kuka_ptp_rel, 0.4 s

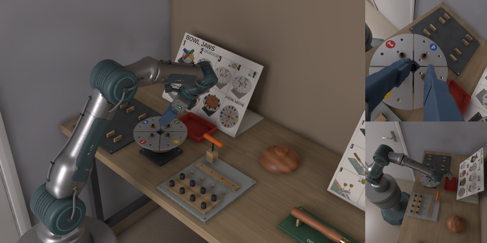R joints 44 30 85 32 83 49, 505 -279 146, 18 54 -82, 97 -23 7, 30. Torso joints 75. Base. Camera -977 -443 1202, 81 6 -59, 6 -100 -1

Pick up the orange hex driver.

PTP_REL {A1 -2.64, A2 1.29, A3 -6.90, A4 -16.52, A5 2.95, A6 -27.83}
